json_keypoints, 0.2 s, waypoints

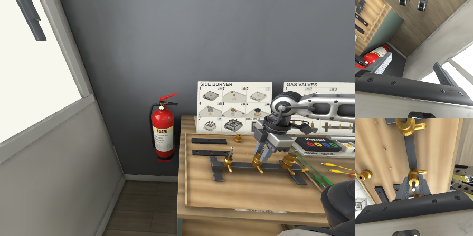R 254 -467 105, 0 0 -100, -90 44 0, 24. L 455 100 476, 0 0 -100, 0 100 0, 110. Base. Head -29 32. Camera 119 -43 465, 75 -41 -52, -48 -88 0
{"right": {"points": [254.2, -467.5, 224.9, 274.0, -477.1, 104.9, 234.2, -457.7, 104.9]}, "left": {"points": [454.8, 100.5, 596.3, 454.8, 165.4, 476.3, 454.9, 35.4, 476.4]}, "base": [0.0, 0.0, 0.000], "head": [-0.501, 0.551]}

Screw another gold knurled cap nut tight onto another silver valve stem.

{"right": {"points": [254.0, -467.5, 225.2, 265.1, -481.1, 105.1, 242.8, -453.7, 105.2]}, "left": {"points": [454.8, 100.9, 596.5, 454.8, 165.8, 476.5, 455.0, 35.8, 476.6]}}
